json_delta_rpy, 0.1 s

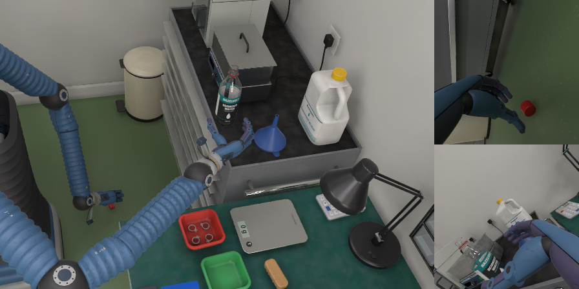R 876 -224 974, 23 97 0, 97 -23 0, 100, tips 15 -16 141, 23 99 143, 6 99 142, -10 100 137. L 518 173 70, 11 50 -86, -99 -3 -14, 56, tips 15 -6 144, 23 -77 142, 6 -77 142, -10 -78 138. Camera 411 -1233 2100, 27 61 -74, 95 -28 12

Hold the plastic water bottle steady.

{"right": {"position": {"x": 0.0, "y": 0.1, "z": 0.0}}, "left": {"position": {"x": -0.7, "y": 0.3, "z": 0.3}, "rotation": {"roll": 1.0, "pitch": 0.1, "yaw": -3.8}}}
